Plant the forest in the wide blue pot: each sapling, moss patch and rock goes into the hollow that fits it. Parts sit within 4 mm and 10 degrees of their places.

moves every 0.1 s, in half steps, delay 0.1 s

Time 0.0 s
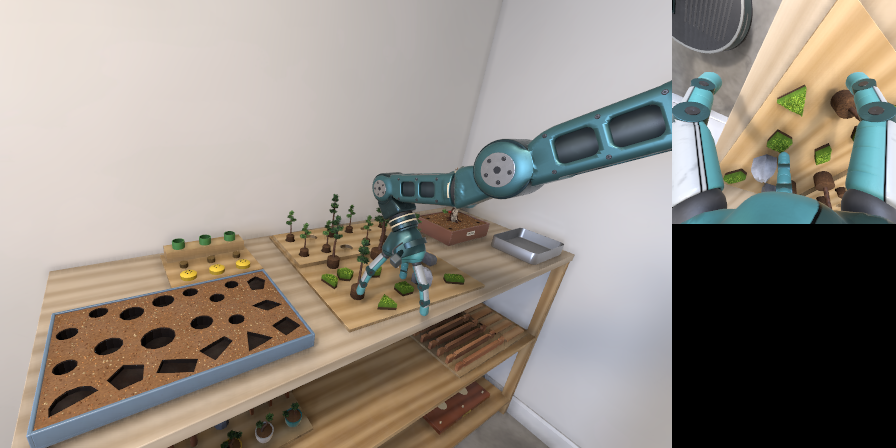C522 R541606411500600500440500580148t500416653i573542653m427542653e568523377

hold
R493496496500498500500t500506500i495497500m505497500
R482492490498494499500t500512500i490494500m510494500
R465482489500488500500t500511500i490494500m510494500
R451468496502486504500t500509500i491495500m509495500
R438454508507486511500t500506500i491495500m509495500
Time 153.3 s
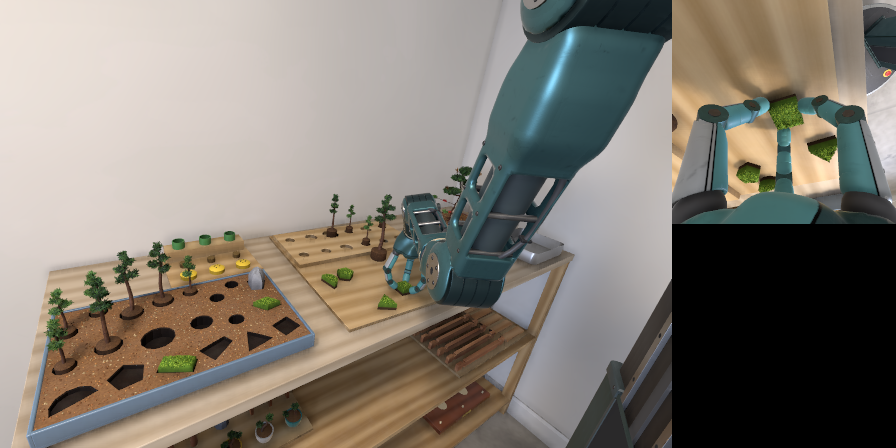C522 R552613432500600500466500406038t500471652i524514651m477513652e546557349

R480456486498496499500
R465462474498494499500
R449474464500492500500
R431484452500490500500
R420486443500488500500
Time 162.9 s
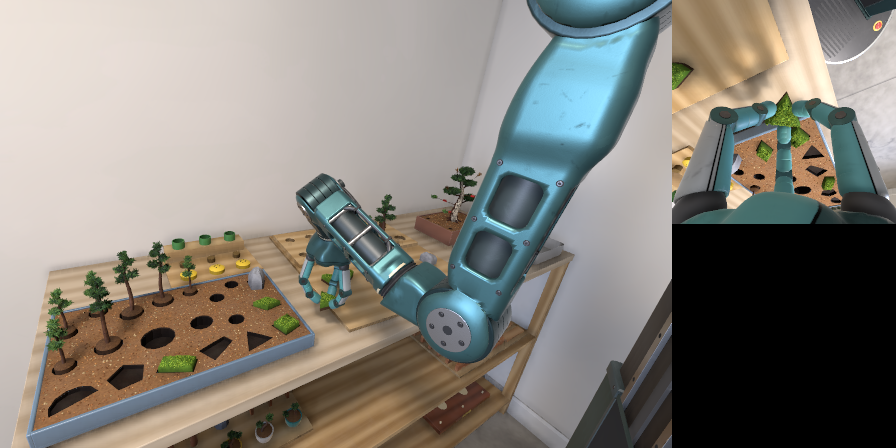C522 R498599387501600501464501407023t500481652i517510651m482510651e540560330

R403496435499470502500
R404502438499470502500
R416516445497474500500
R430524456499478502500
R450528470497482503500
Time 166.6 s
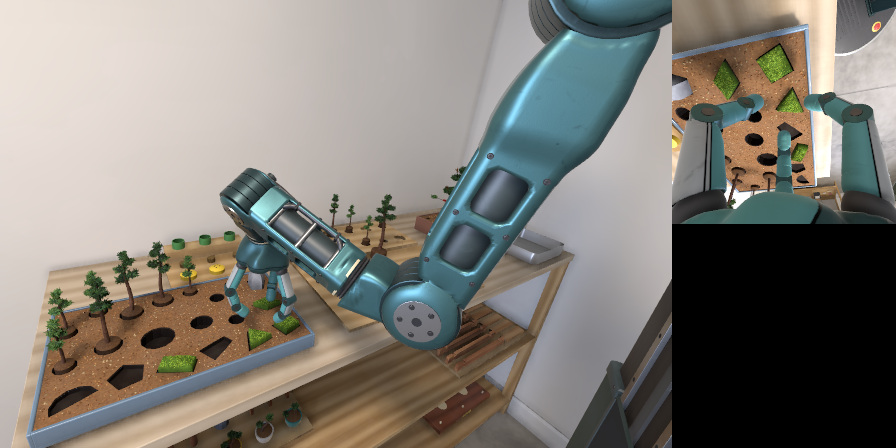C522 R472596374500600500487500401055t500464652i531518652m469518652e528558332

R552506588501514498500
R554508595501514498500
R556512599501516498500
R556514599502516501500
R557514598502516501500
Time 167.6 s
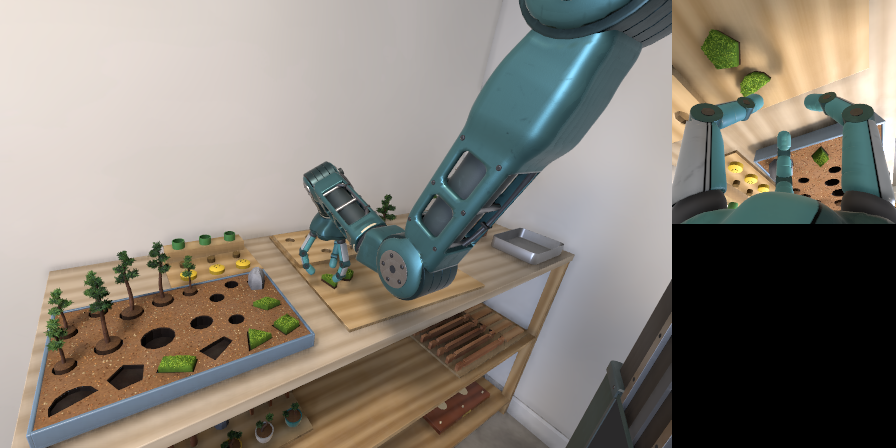C522 R501601422500600499461500408056t500464652i531518652m469518652e529555350

R553522584502514501500
R544524569503512500500
R531522551503508500500
R519516534501506498500
R510510516
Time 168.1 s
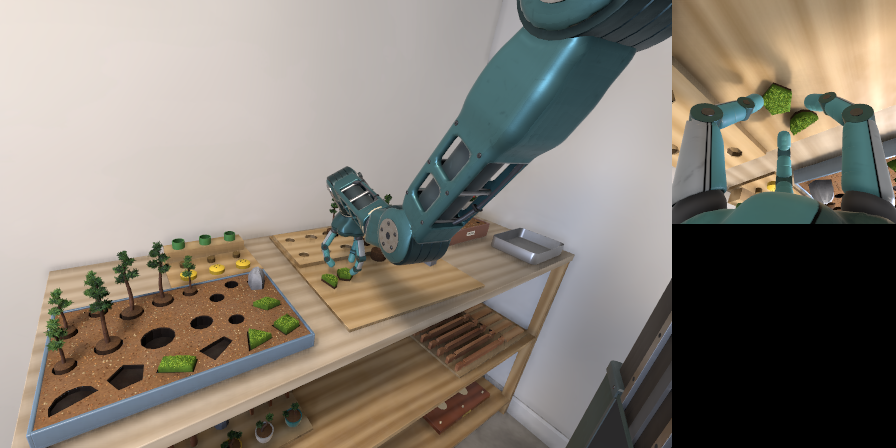C522 R513607441499600500452499412056t500464652i531518652m469518652e530549363

hold
hold
hold
hold
R498510499
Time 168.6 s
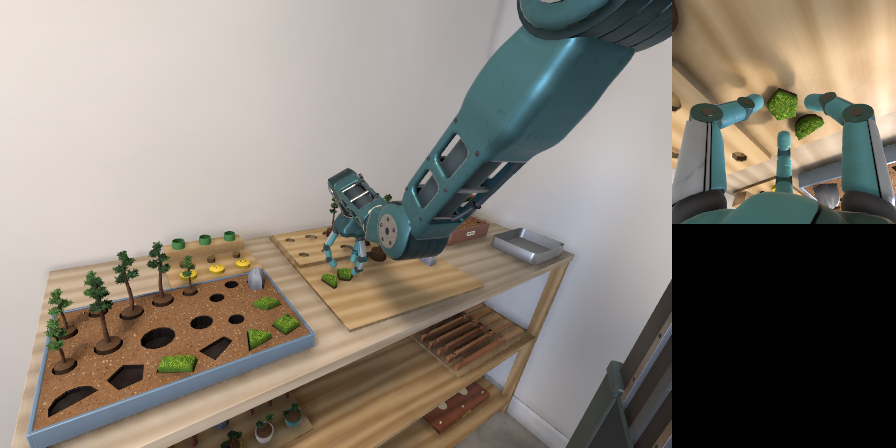C522 R514608442500600500451500413056t500464652i531518652m469518652e530548365

R497522497500498500500t500503500i498499500m502499500
R497530497t500505500i496498500m504498500
R500528497t500505500
R500516500t500503499i497498499m503498499
R500506500t500506498i492496498m508496498
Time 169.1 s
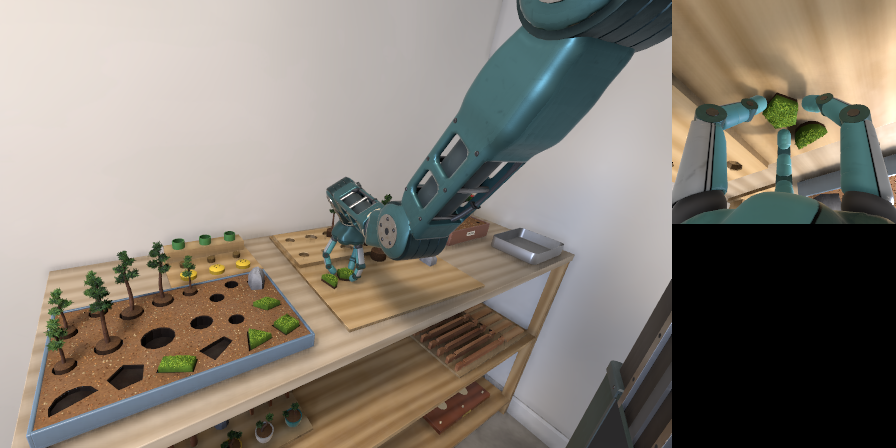C522 R513613441500600500452500412048t500468652i528516652m472516652e530548365

Rt500501500i499499500m501499500
Rt500503499i496498499m504498499
Rt500499501i501500501m499500501
Rt500502499i496498499m504498499
Rt500506499i492496498m508496498
Rt500507498i491495497m509495497
Rt500508498i491495497m509495497
Rm509495497
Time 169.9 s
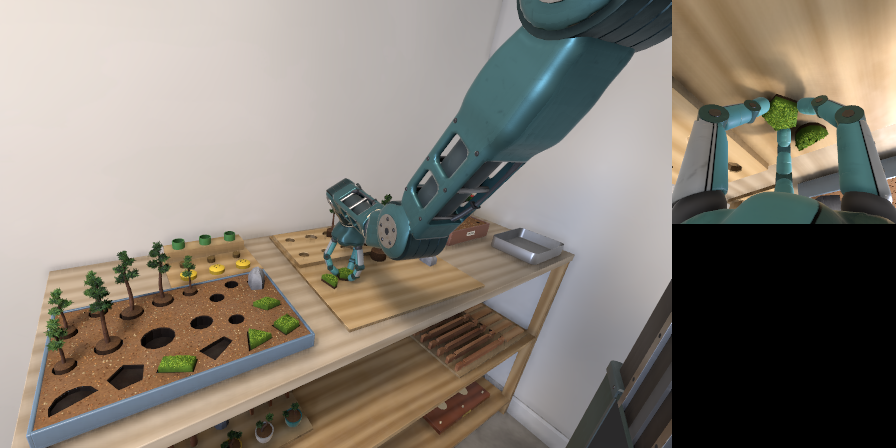C522 R513614441500600500452500412038t500472652i523513651m477513651e530548365

hold
hold
R500484500
R498468499
R490456490500498500500
R478452477500494500500
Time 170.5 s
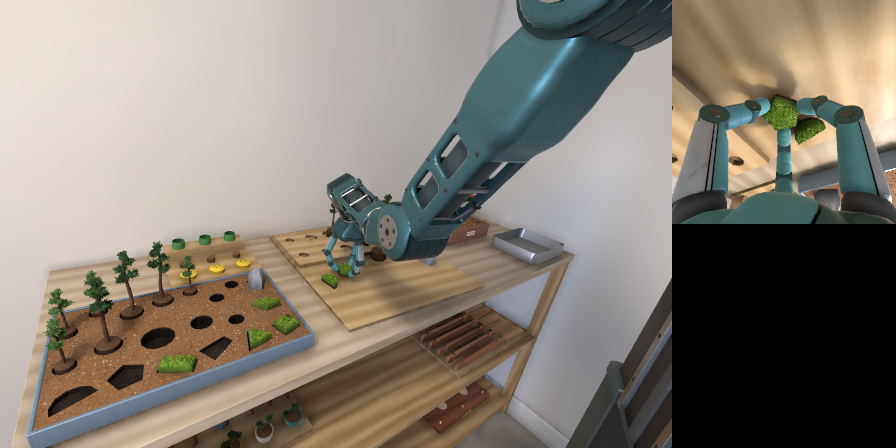C522 R513610441500600500452500412037t500472652i523513651m477513652e530548365

R458456456500490500500
R442466441498486499500
R429478425498482499500
R423482417498480499500
R421488413498480499500
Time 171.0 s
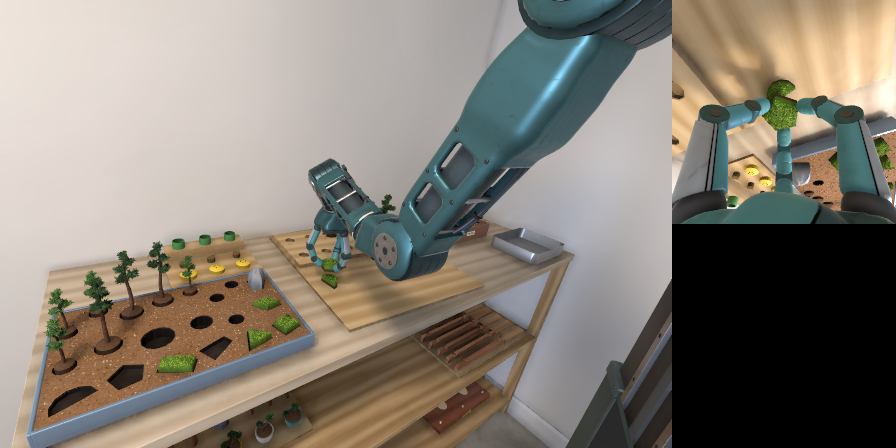C522 R500601428500600500463501407037t500472652i523513651m477513652e528552357

R420490415497482500500
R421494416499482502500
R423494414499480502500
R424494413498480499500
R421494413498480499500
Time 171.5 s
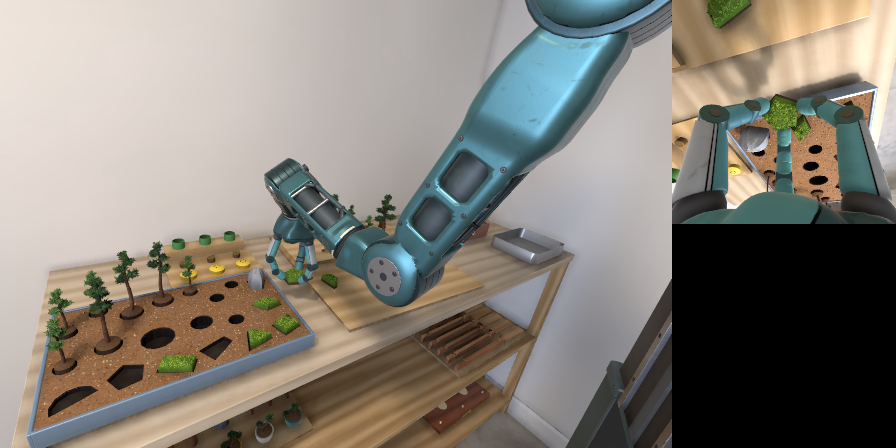C522 R480598406501600500479500402037t500472652i523513651m477513652e524555346

R421496413499480502500
R421496413499480502500
R423496414499480502500
R421496413499480502500
R424498413499480502500
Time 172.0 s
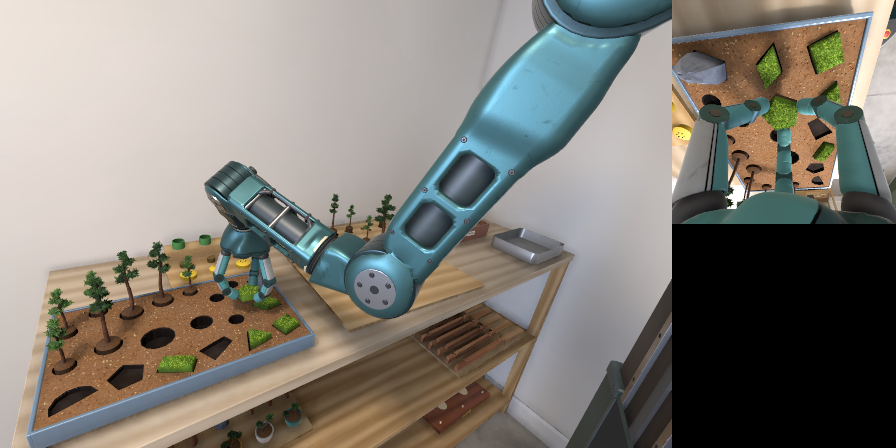C522 R459597384501600500497500400037t500472652i523513651m478513651e517554339

R424496413500480500500
R424498413500480500500
R422500412499480502500t500508497i493495497m507494497
R425506411499480502500i493494497m507494497
R429512412499480502500i493494497m507494497
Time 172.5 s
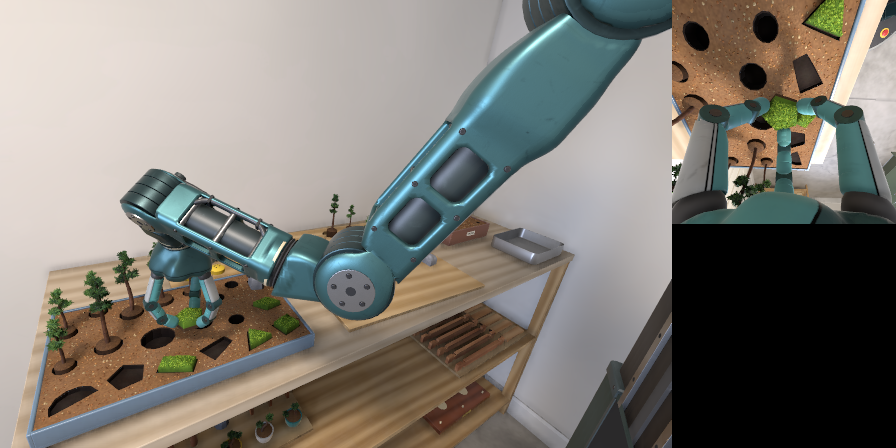C522 R439597361501600500514500401037t500472652i523513651m478513652e507550333

R439520420499482502500i493494497m507494497
R449526433499484502500i493494497m507494497
R464526453499488502500i493494497m507494497
R477520468499492502500i493494497m507494497
R490512484i493494497m507494497
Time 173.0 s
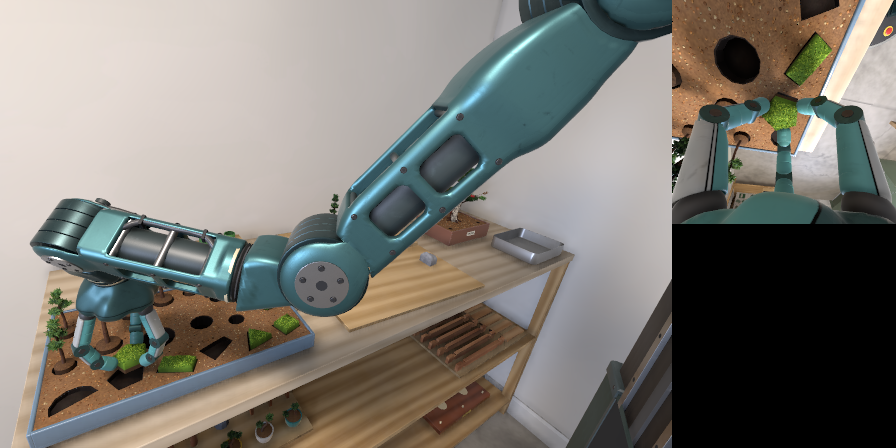C522 R426603344501600500528500404037t500472652i523513651m477513652e497545326

Ri493494497m507494497
Ri493494497m507494497
R502500501499500502500i493494497m507494497
Ri493494497m507493497
Ri493494497m507493497
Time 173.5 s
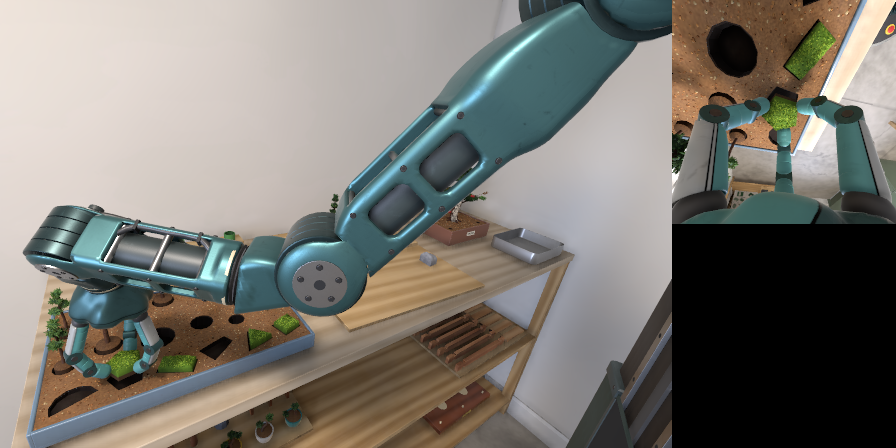C522 R425604343500600500529500404037t500472652i523513651m477513652e496544325

Ri493494497m507493497
R500508500500504500500i494494497m507493497
R501516498502508501500i494494497m507493497
R500522497502508501500i494494497m507493497
R498522499500504500500i494494497m507493497
R500514500i494494497m507493497
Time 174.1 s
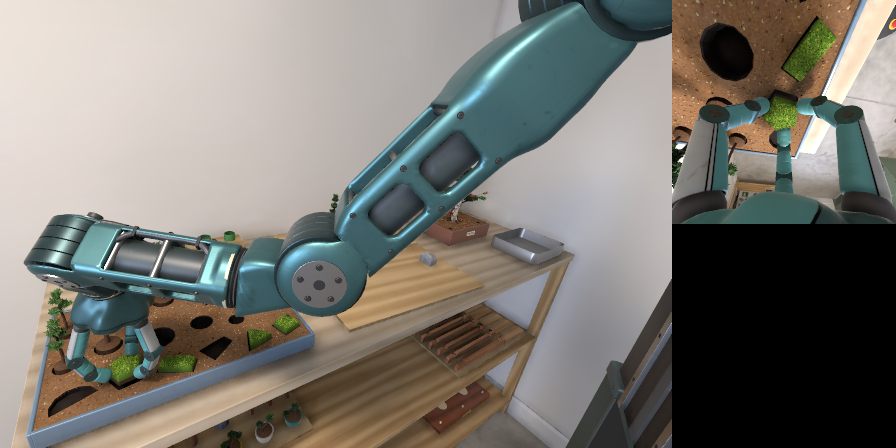C522 R425607343499600500525500403037t500472652i523513651m478513652e496544325

Ri494493497m507493496
Rt500509497i495494498m506493497
R500500500i495494498m506493497
Ri495494498m506493497
Ri495494498m505493497
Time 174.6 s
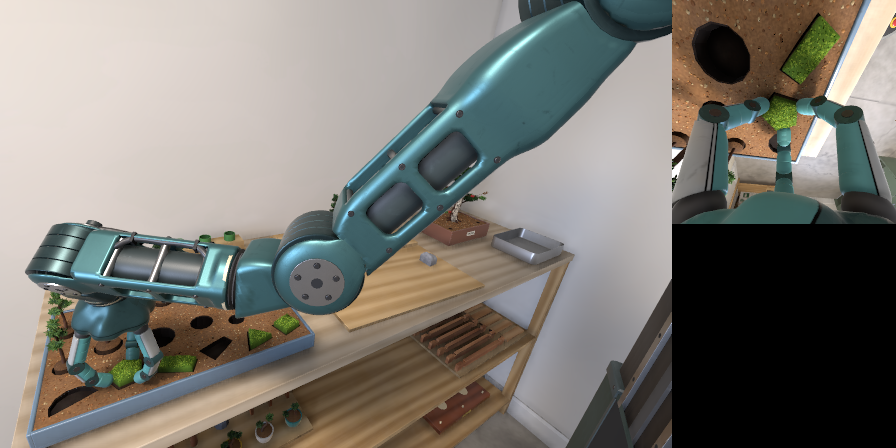C522 R425608343499600500525500403036t500471652i522513651m478513651e495544325

Rt500507498i496495498m504495498
Rt500502499i499498499m501498499
R500502500t500499500i501500500m499500500
Rt500499500i501501500
Rt500499500i502501500m498501500
Rt500498500i502501500m498501500
Rt500496500i503502500m497502500
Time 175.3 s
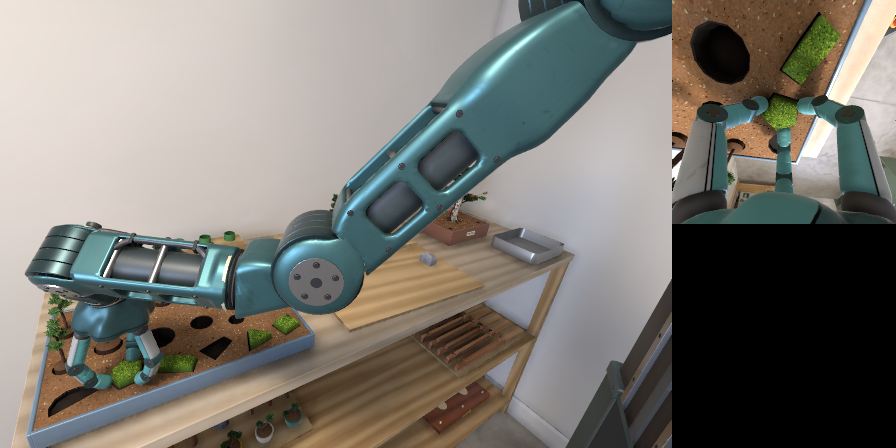C522 R425609343499600500525500403040t500469652i524514651m477514652e495544325

Rt500497500i504502500m496503500
Ri504502501m496502501
R502496501i503502501m496502501
R502484501
R502470501t500503500i499499500m501499500
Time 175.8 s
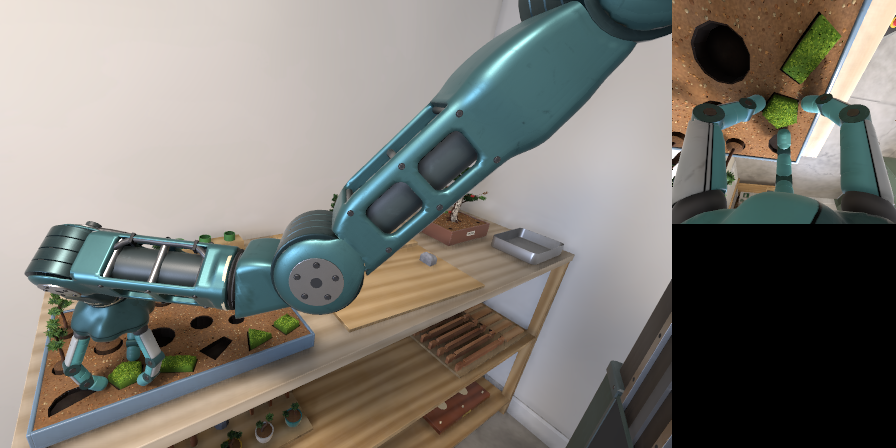C522 R425608343499600500525500403049t500466652i528516652m472516652e495544325

R500452503t500502499i497498499m504498499
R505444509t500505499i492496498m508495498
R516452521500502500500t500500501i499500500m501500500
R532468536t500503500i497498499m503498499
R547484556501504498500t500499501i503502501m497502501
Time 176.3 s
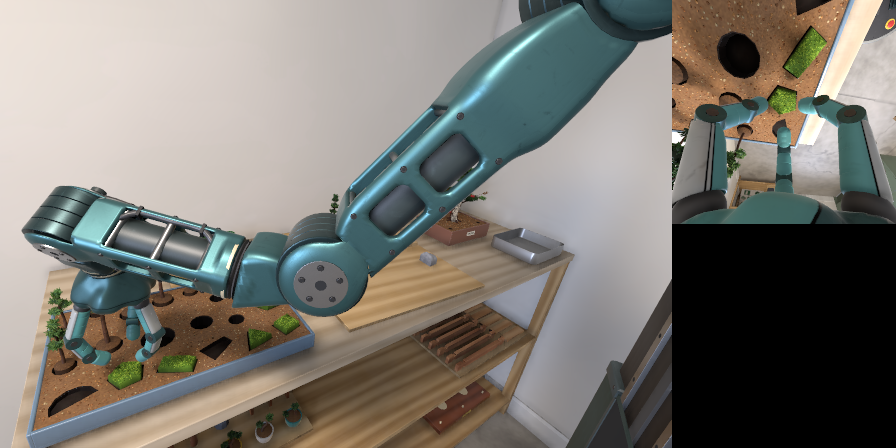C522 R426598345499600500524500403040t500470652i524514651m476514651e497545326

R559496571500504497500
R568502581498504499500
R570504585500504500500
R573504587500504500500
R572506586501504498500
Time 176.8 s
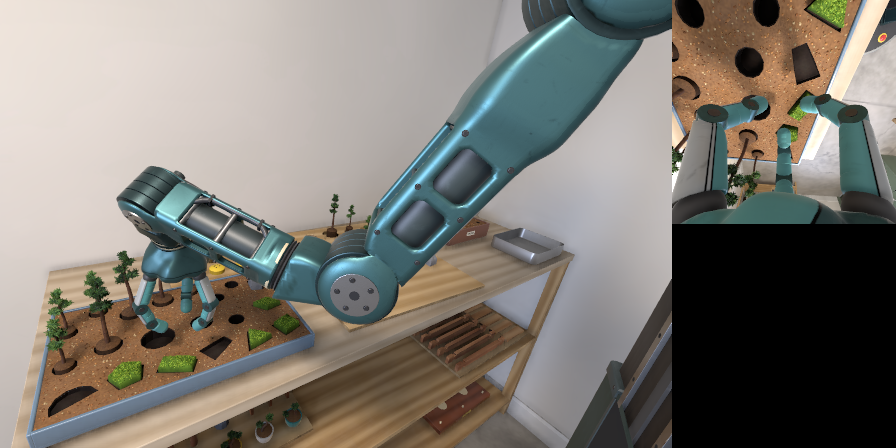C522 R442596362500600500521500402045t500469653i527515652m473515652e509551332

R575508586501504498500
R575510586500504500500
R575508586500504500500
R575508586501504498500
R573508585501504498500
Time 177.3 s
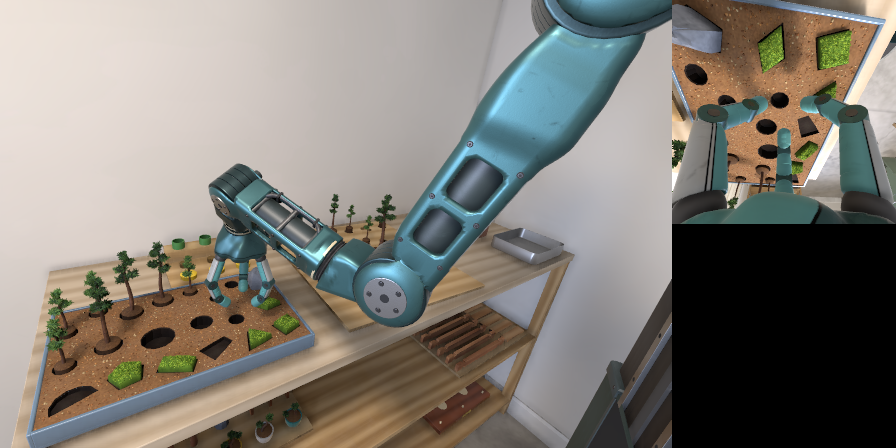C522 R461598384500600499518499402045t500469653i527515652m473515652e521556338

R573508585
R573510585502504501500
R575512586502504501500
R576512584501504498500
R574512583501504498500
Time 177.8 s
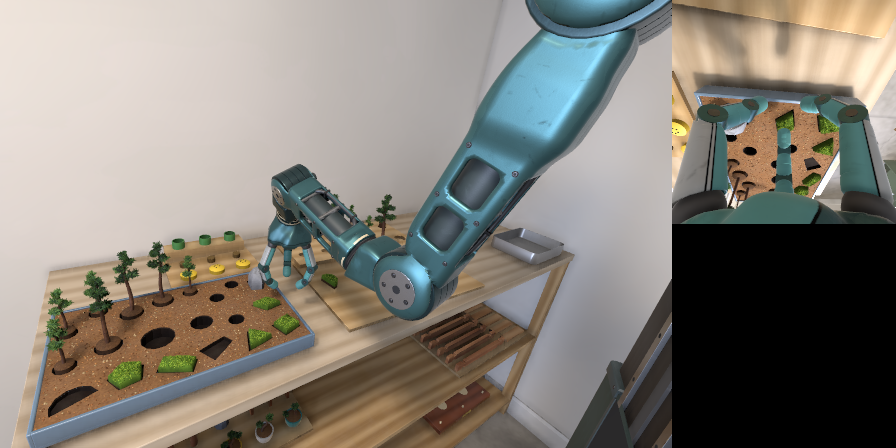C522 R480600406499600499514499401045t500469653i527515652m473515652e528556343

R571516583503504500500
R571520581502504501500
R563520571502504501500
R552520560
R537518543501502498500
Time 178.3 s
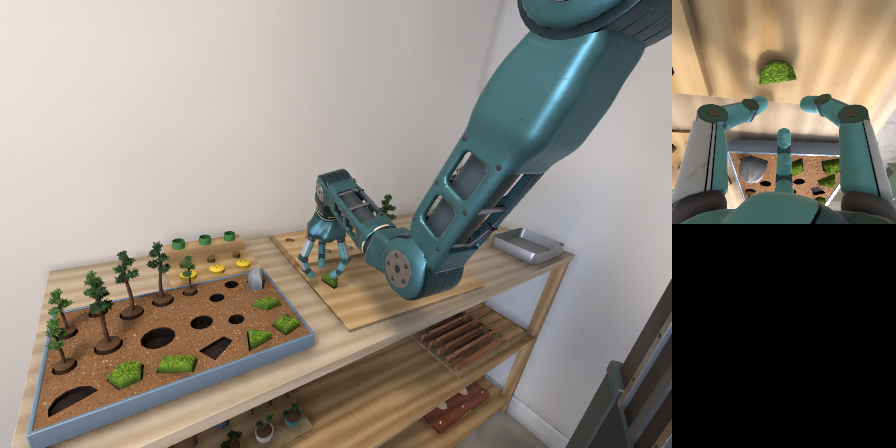C522 R498605426499600499511499401045t500469653i527515652m473515652e532555351

R526514529501502498500
R513508513
R503502505
hold
hold
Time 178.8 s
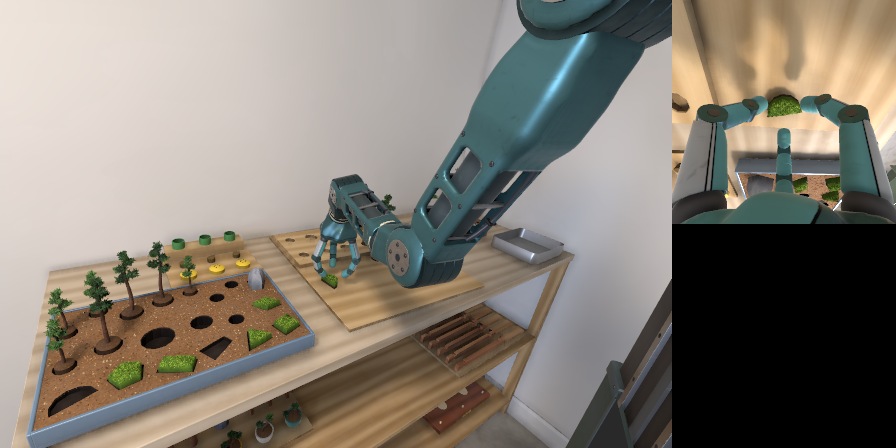C522 R504608433500600500510500400045t500469653i527515652m473515652e533554355

hold
R500502500
R501512498500502500500
R500522497t500503500i498499500m502499500
R500528497500502500500t500505500i497498500m504498500
R500528500t500505500
R500518500i497498500m503498500
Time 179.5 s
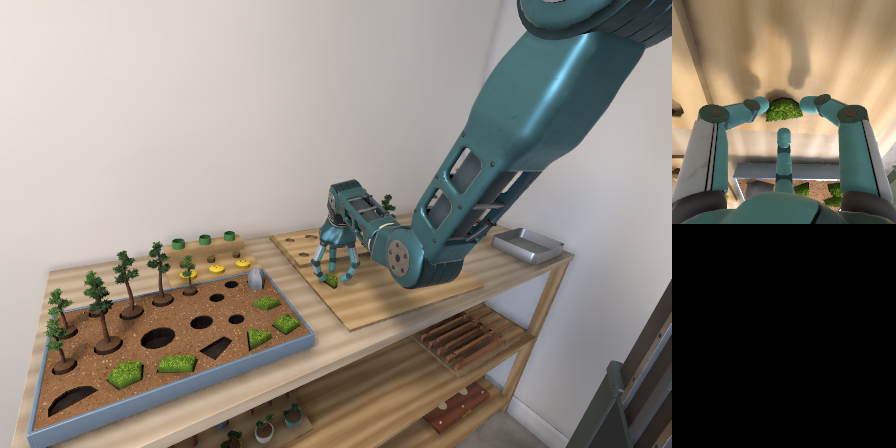C522 R504611433500600500509500400042t500471653i526515652m475515652e533554355

Rt500504499i496498499m504498499
Rt500501500i499500500m501499500
Rt500502499i498499499m502499499
Rt500505498i495497498m506497498
Rt500504500i497498501m503498501
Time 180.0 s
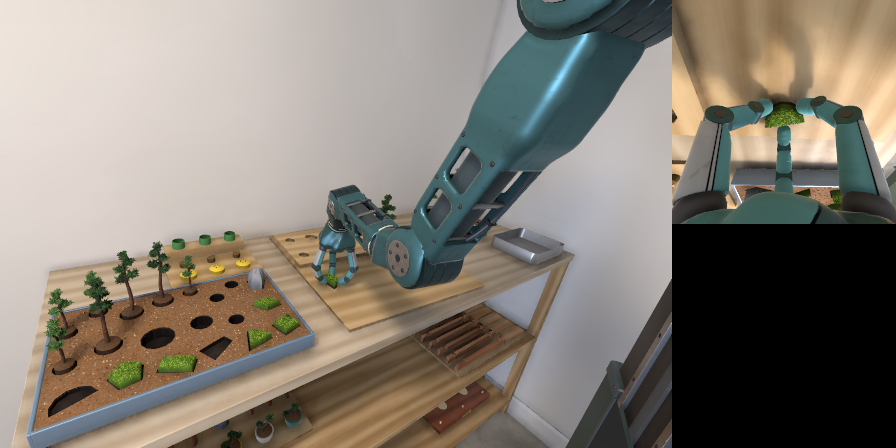C522 R504614433500600500508500400033t500476652i522513652m478512652e533554355

hold
Rt500499500i501500500m501500500
Rt500502498i496497497m505497497
Rt500506497i491495495m509495495
hold
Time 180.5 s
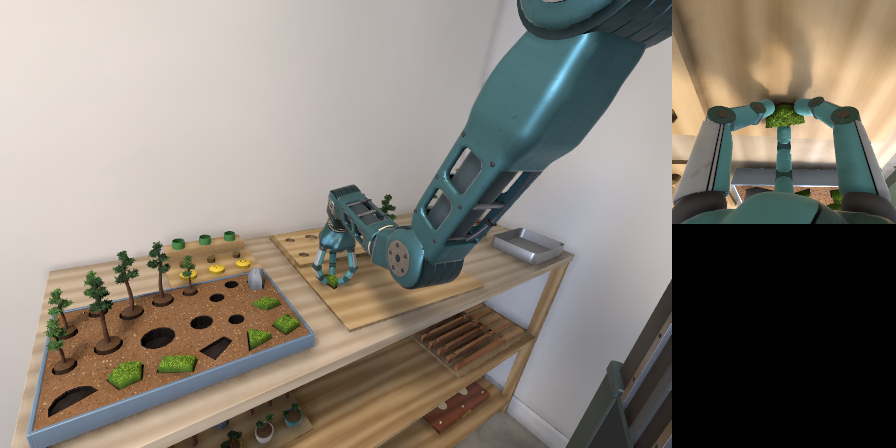C522 R504614433500600500508500400028t500478652i520512652m481511652e533554355

Rt500507498m509495496
hold
hold
R500486500
R498470499499504502500
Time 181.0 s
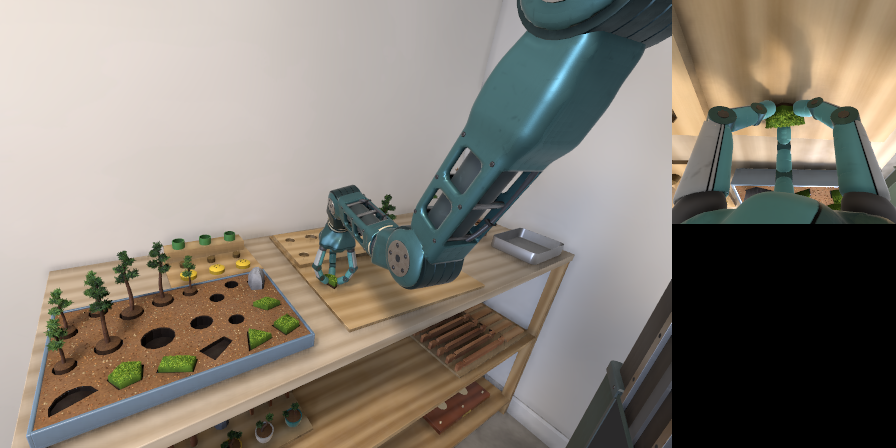C522 R504614433500600500508500400026t500479651i519511651m481511651e533554355

R491458492498514506500
R481458482494524511500
R471466472490536515500
R465476470488546518500
R461484466488552521500
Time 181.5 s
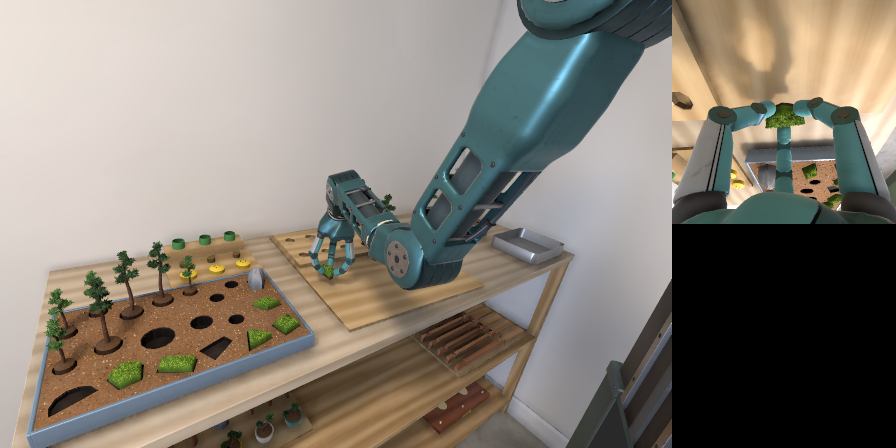C522 R501605429493600497493497400026t500479651i519511651m481511651e532554354

R459488465487554523500
R456488462485556521500
R457488460485556521500
R456488459486556520500
R457490458486556520500
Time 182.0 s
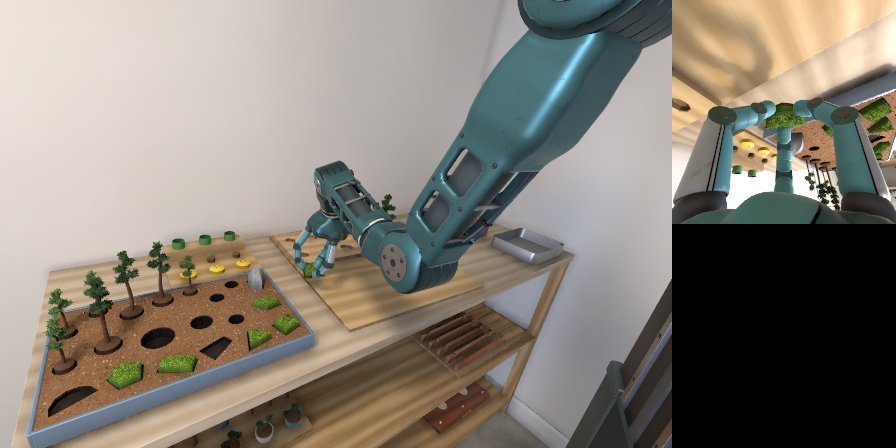C522 R489601420471596495450481416026t500479651i519511651m481511651e530554352

R454490458486556520500
R456492456485556521500
R454492455487556523500
R454492455487556523500
R456494456485556521500
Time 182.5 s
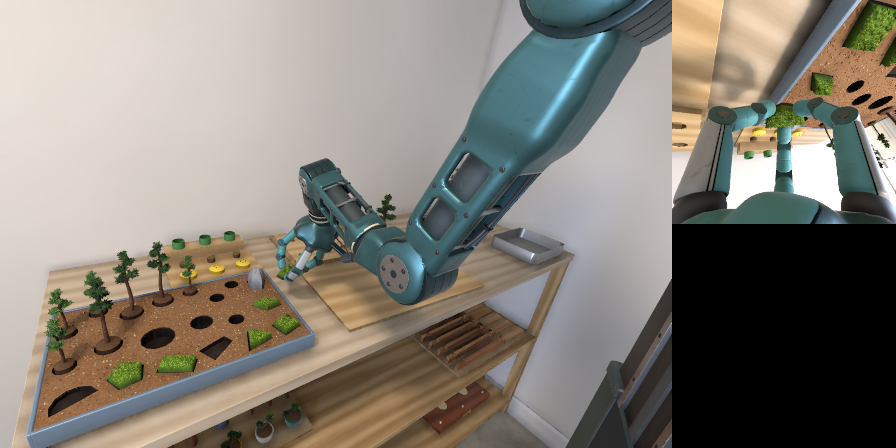C522 R477599410453588504422461452026t500479651i519511651m481511651e529556347

R456494456485556521500
R456498456486556520500
R457498455486556520500
R455500454485556519500
R456500452485558519500i493497497m510494495
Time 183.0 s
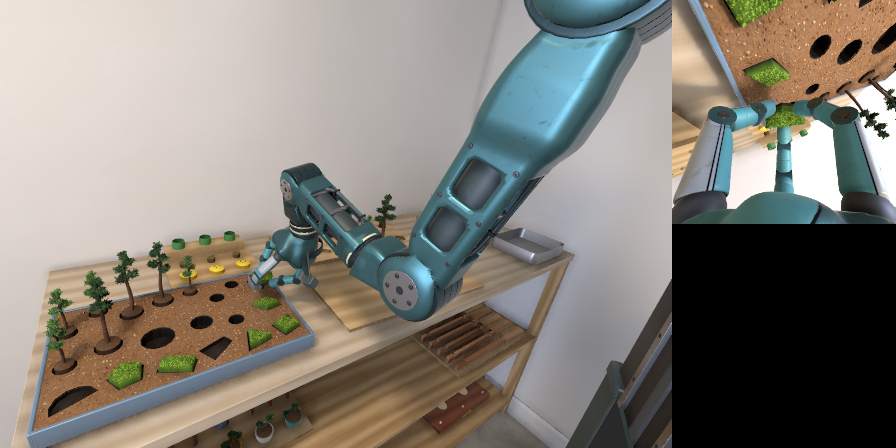C522 R466597399444580520418443498026t500480651i519511651m481511651e529557342

R456502452483558517500
R458502450482558516500
R459504449482556513500
R460504447480556512500
R462502449478556511500
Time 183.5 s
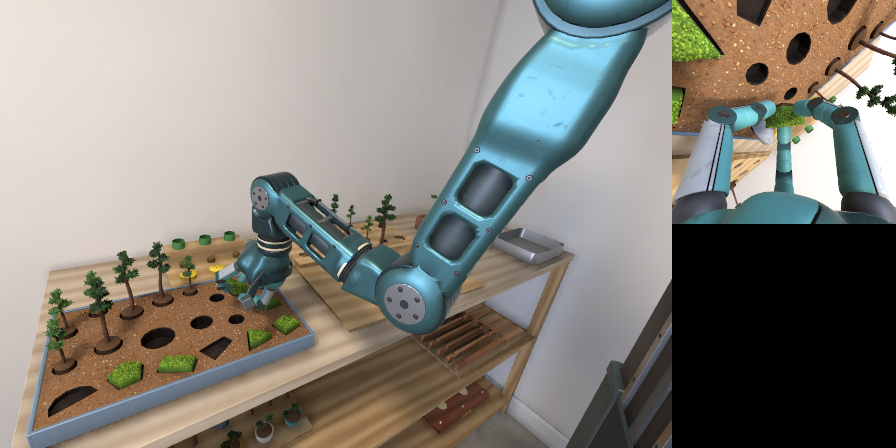C522 R454598386447576537438436545026t500480651i519511651m481511651e527557337

R462500449477558510500i492497497
R463498447478558508500i492497497
R466496447477556507500i493497497
R465494448477556507500i493497497
R465494448475556506500i493497497
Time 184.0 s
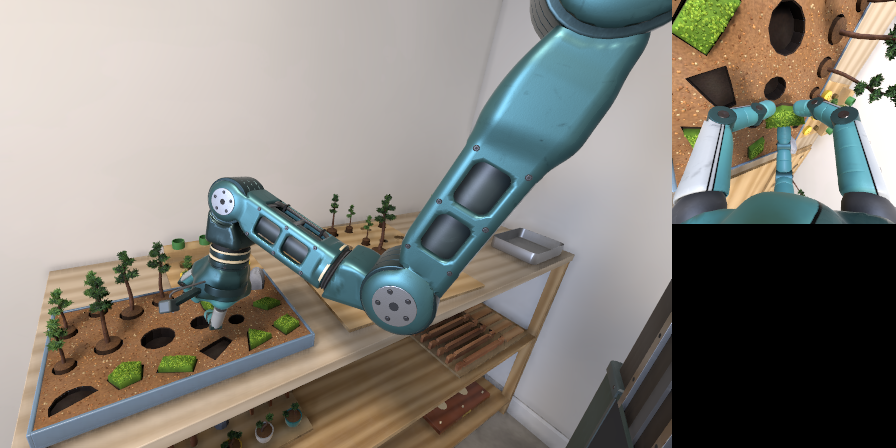C522 R445598373462581546475444579026t500480651i519511651m481511651e521556335

R463494447475556506500i493497497
R464494445475556506500i493497497
R464494445475558506500i493497497
R466494447475556506500i493497497
R465496448476556504500i493497497
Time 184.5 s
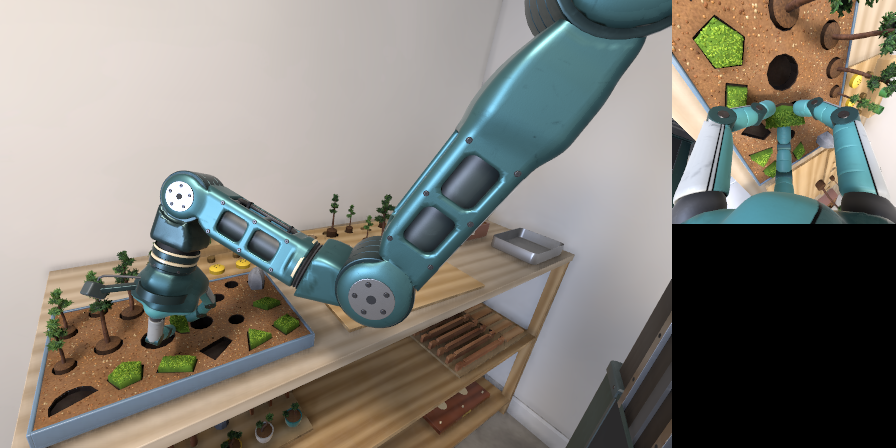C522 R436597359481589542521462590026t500480651i519511651m481511651e513553334

R463498450476556504500i493497497
R462500451475556506500i493497497
R462502451475556506500i493497497
R461504453475556506500i493497497
R460508455475556506500i493498498
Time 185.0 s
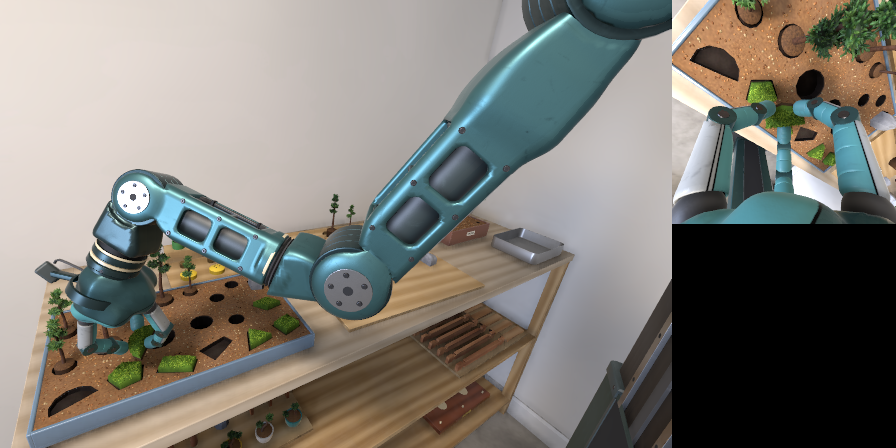C522 R427596346495596528564482575026t500480651i519511651m481511651e505549332

R456514459475556506500i493498498
R455520464476554504500i492498498
R456522472479548504500i492497497
R459522477482542503500i492497497
R470518483485532503500i492498497
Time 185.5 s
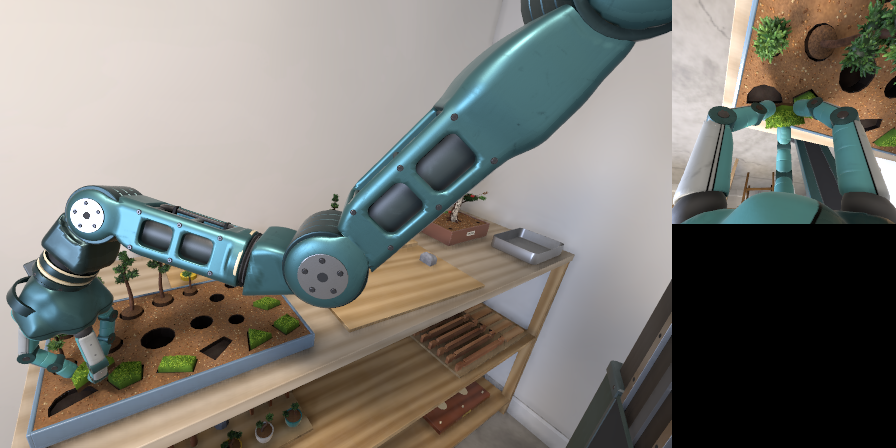C522 R415601336501600508592496539026t500479651i519511651m481511651e497545330

R479514491489522504500i492498497
R490506497i492498497
R497502500499504502500i492498497
R500500500i492498497
Ri492498497
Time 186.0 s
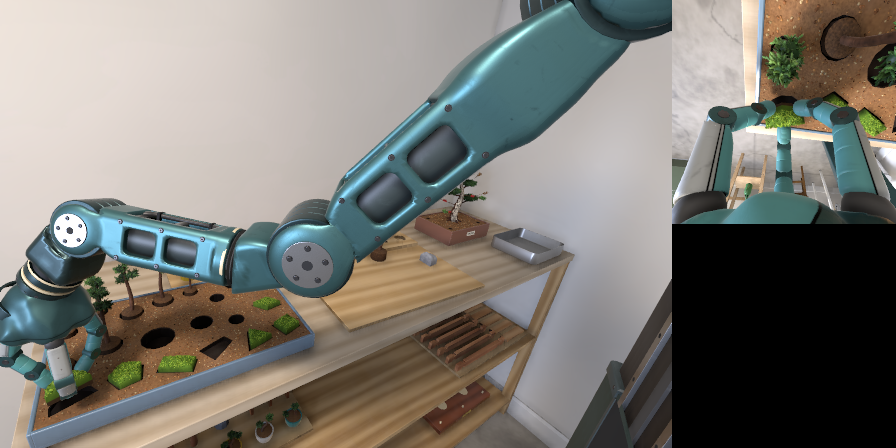C522 R410603333499600500597501522026t500479651i519511651m481511651e494542330

R500502500i492498497
R500510500500498500500i492498497
R500520500500496500500i492498497
R500524500i492498497
R502522501i492498497
